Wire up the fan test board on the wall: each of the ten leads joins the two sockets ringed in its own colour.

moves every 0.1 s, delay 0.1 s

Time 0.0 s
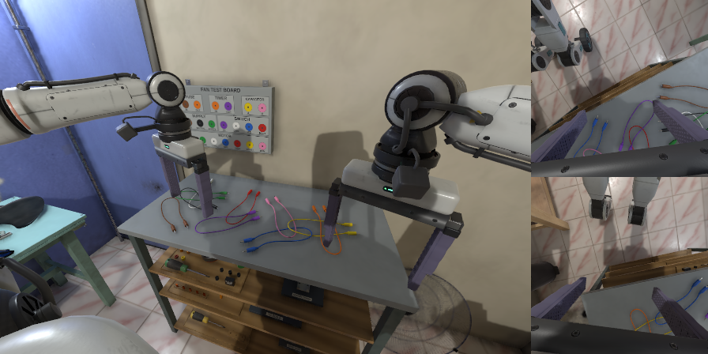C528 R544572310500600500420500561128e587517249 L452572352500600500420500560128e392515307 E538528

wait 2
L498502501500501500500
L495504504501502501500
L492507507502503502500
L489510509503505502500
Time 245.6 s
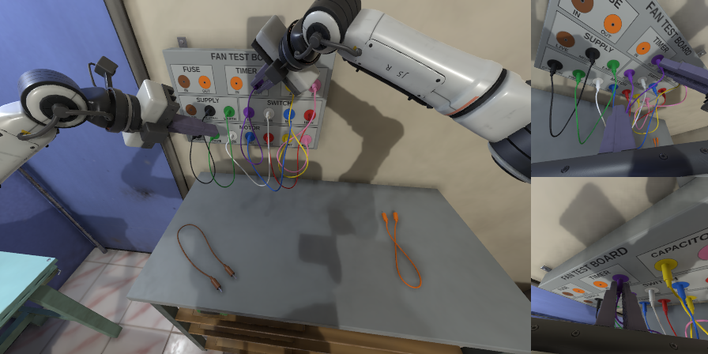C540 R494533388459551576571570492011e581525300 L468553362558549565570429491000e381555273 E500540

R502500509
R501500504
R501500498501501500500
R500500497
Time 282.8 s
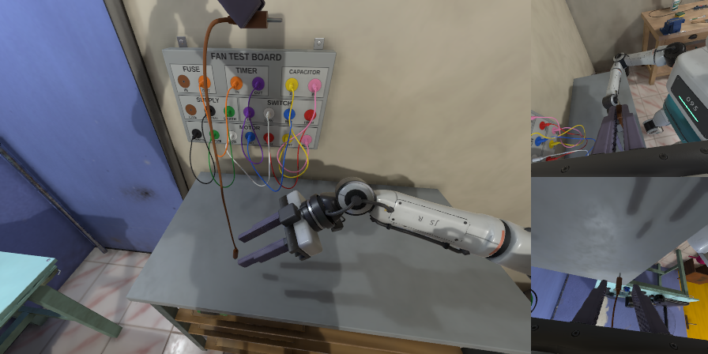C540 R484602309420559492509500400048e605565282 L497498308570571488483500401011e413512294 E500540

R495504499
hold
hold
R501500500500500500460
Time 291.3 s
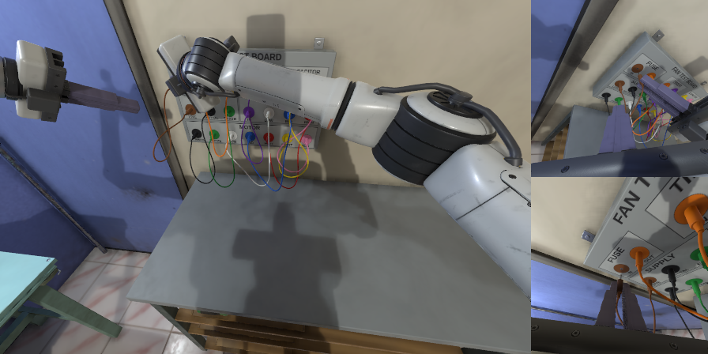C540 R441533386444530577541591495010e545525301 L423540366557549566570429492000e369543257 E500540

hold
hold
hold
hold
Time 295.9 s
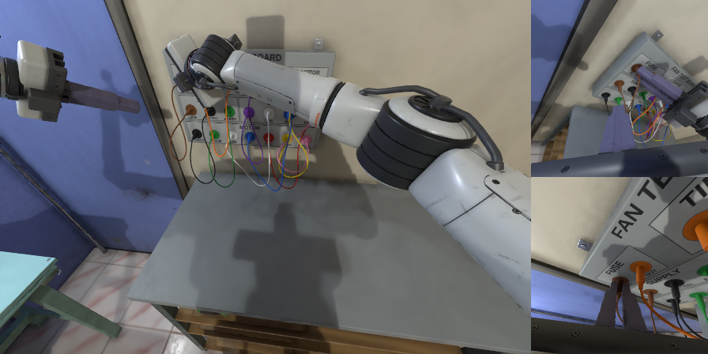C540 R441533394444530577543590496010e541525300 L423540366557549566570429492000e370543257 E500540

R500500497500500500500
R501500497
hold
hold
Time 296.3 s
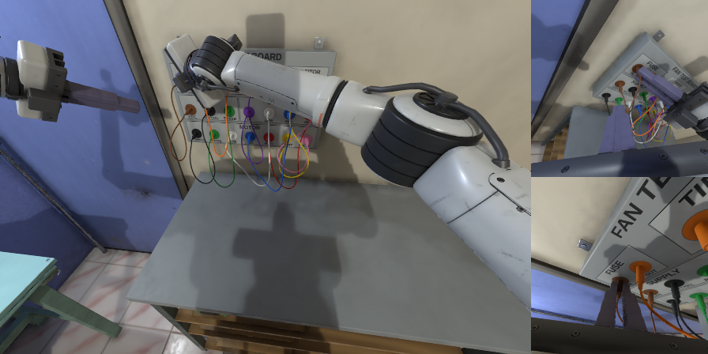C540 R441533394444529577542591497010e541525300 L423540366557549566570429492000e369543257 E500540

R501500497499500500515
hold
hold
hold
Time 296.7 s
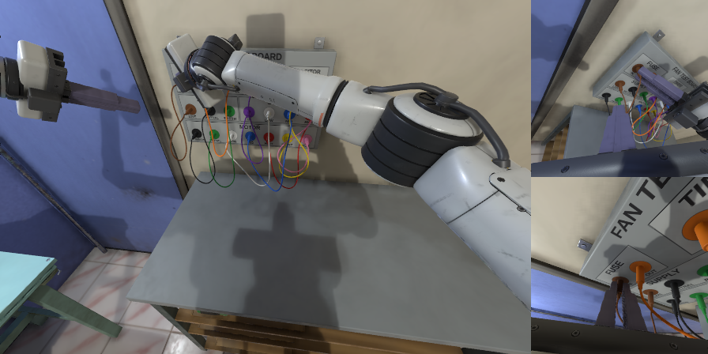C540 R441533394443529577542591496014e541525300 L423540366557549566570429492000e369543257 E500540

hold
hold
R500500499 L500500500500500500540
R504498493 L499499499501501501540
R509495486 L499498498502501501540
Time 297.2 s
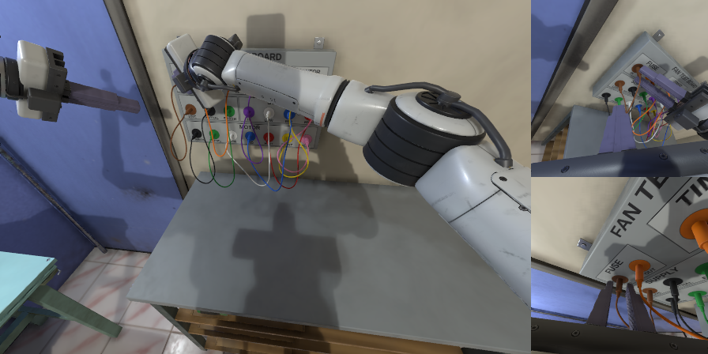C540 R442533392444530577542591496025e543525300 L423540366557549566570429492000e369543257 E500540

R514492478 L499497497502502501540
R518490469 L499496497503503501540
R522488459501500500500 L498495496504503501540
R527486454502499499539e543490499 L498494495505504502524
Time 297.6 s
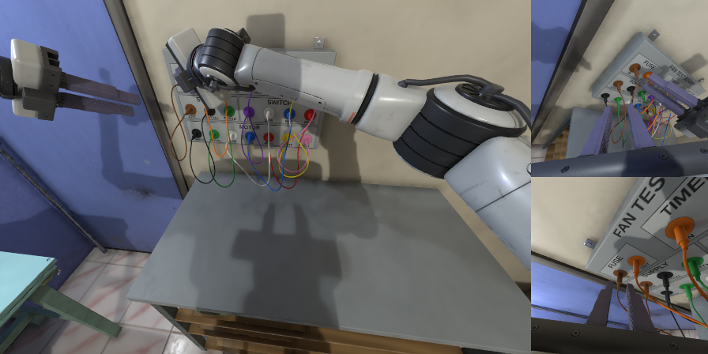C540 R449529381444529577542591496025e558523302 L423539365559547566571431487050e369543256 E500540

R536483459505496497500e551489495 L498493494506505502500
R545481469508492496500e559491490 L498493493507506502500
R551482480511490495500e565496484 L498493492508507503500
R554484487513488494500e566498477 L497491491509507503500
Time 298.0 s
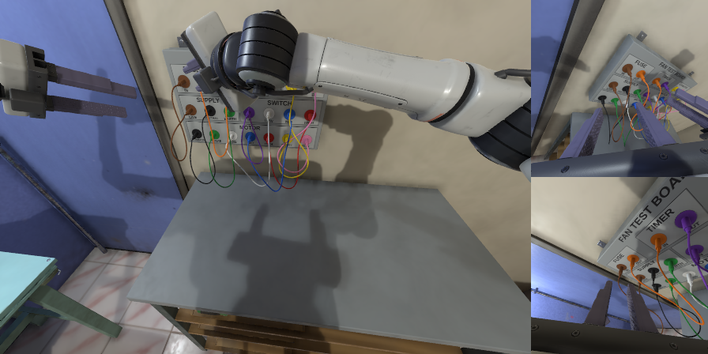C540 R466522365439524576546589509051e583519298 L421536362562542566571435474064e367543253 E500540

R555487489513488493500e564500471 L497490491509508503500
R556490490514488493500e560500465 L496490490510508504500
R556494490514487493500e556497458 L496490489510508504500
R553499489513487494500e548491454 L497490489510508503500
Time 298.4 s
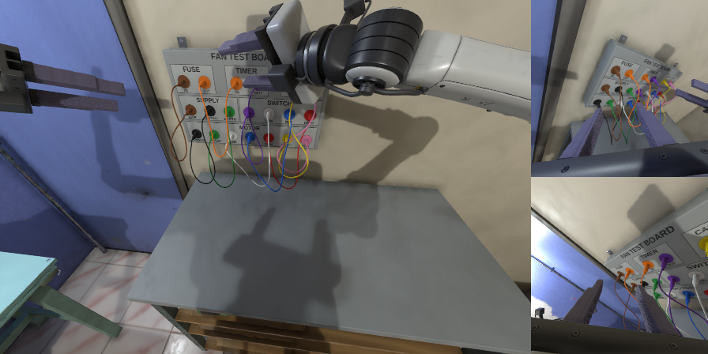C540 R490517360428515568550579536064e610519283 L420532358568536564571444457064e366544249 E500540

R541499492510491496500e532486462 L497492493507506502500
R528500495507495497500e518491475 L498495496505504502500
R520502497506496497500e513504485 L499497496504504502500
R519502497505496498500e513521491 L499498496503503501500
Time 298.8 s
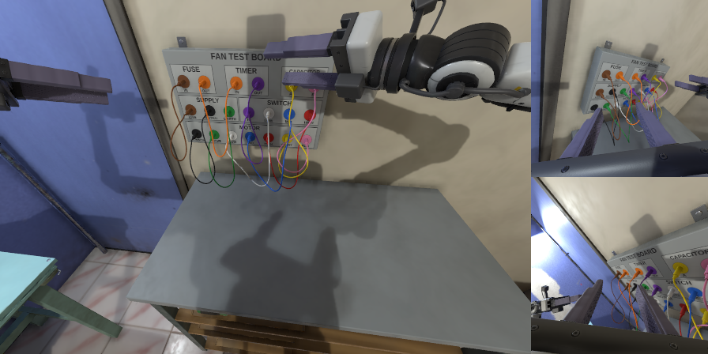C540 R506517357421511561549570551064e619516272 L419528355572532562569451446064e366544248 E500540

R520503497505495498500e512531494 L499496496503503501500
R525505495506494497500e513537491 L498495496504504501500
R532507493508493496500 L498494495506504502500
R537509492510492495500 L498495493506505502500
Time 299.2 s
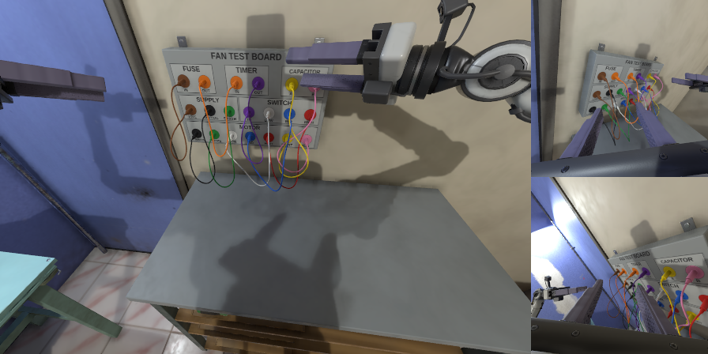C540 R517518355417509555548563562064e627532266 L418527353575530559566457439064e366544247 E500540

R543513490512490495500 L498494492506506502500
R549517489513489495500 L497493493507506503500
R552521489514489495500 L498494494507505503500
R552524489514488494500 L499494494506505502500
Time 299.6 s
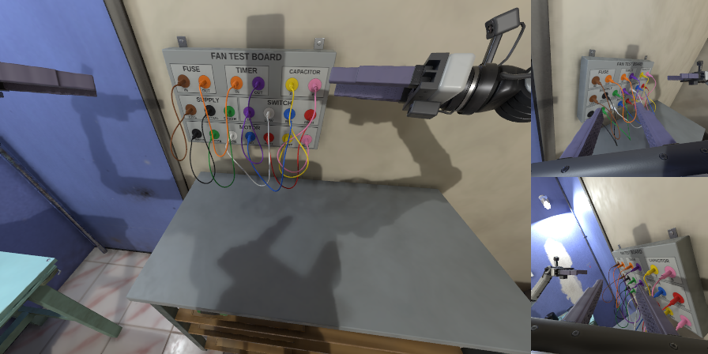C540 R538525351411506544542547578064e631544256 L417524350578527556562467429064e366544247 E500540

R546524490513489495500 L498495495504504501500
R538522492510491496500 L498496496503503501500
R528518494507494496500 L499497496503503501500
R520513496505496497500 L499498497503502501500
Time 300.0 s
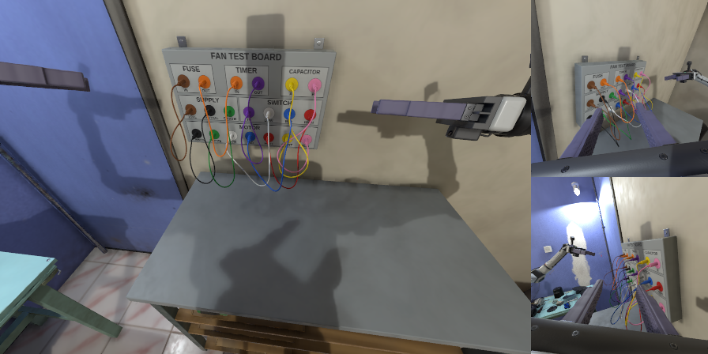C540 R557535347405506532532530590064e632548253 L416522348581525553559473424064e366544248 E500540

R511508498503497498500
hold
L500500500
hold
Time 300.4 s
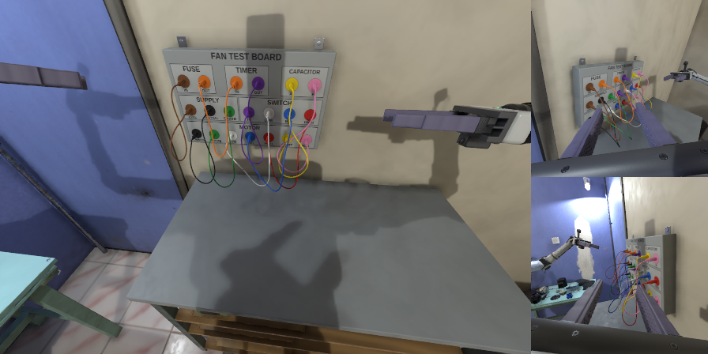C540 R561537346404507529530525592064e632548253 L416521347581525553558475422064e366544248 E500540

hold
hold
hold
hold
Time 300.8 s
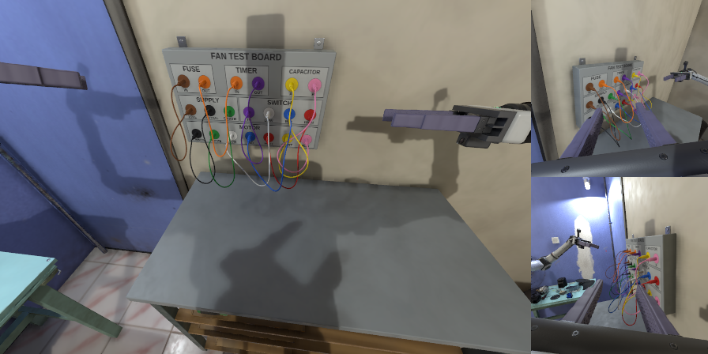C540 R561537346404507529530525592064e632548253 L416521347581525553558474423064e366544248 E500540

hold
hold
hold
hold
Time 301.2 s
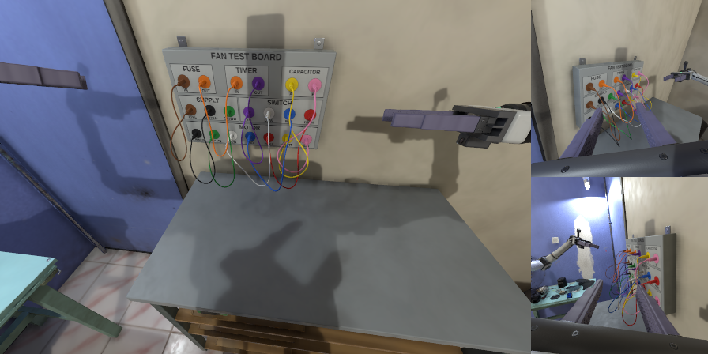C540 R561537346404507529530525592064e632548253 L416521347581525553558474423064e366544248 E500540

done
